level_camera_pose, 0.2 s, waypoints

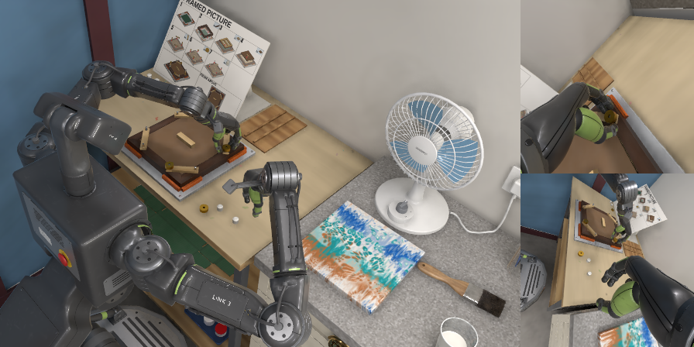R 64 994 903, 0 100 0, -27 0 96, 31, tips 15 24 124, 23 70 125, 6 70 125, -10 41 66, -21 39 59. L -12 1128 1258, 0 100 -1, -82 0 -57, 28, tips 15 -25 124, 24 -68 125, 7 -68 125, -10 -40 66, -21 -39 59. Base. Camera 1191, 6 70 71, 100 -8 0
R516749476500600500473500596031t500500500i500500500m500500500r500500500l500500500 L497782565500600499418500443028t500500500i500500500m500500500r500500500l500500500 B500500500

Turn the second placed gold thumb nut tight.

Ri501500500m499500500l499500499 L497782565501600499454500411028t499500500
